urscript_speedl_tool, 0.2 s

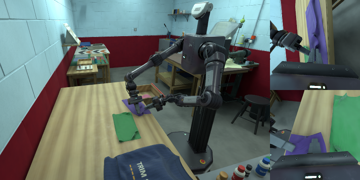R 26 646 981, 27 80 -54, -88 -3 -48, 0. L 88 634 1024, -90 44 6, 44 90 -3, 3. Base. Camera 1463, 0 42 91, 100 0 0

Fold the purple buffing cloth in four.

speedl(in_tool([0.000, 0.000, 0.000, 0.00, 0.00, 0.00]), a=5) # right
rq_move(245) # right
speedl(in_tool([0.000, -0.003, 0.001, 0.00, 0.00, 0.00]), a=5) # left
rq_move(243) # left
set_base([0.000, 0.000, 0.00])
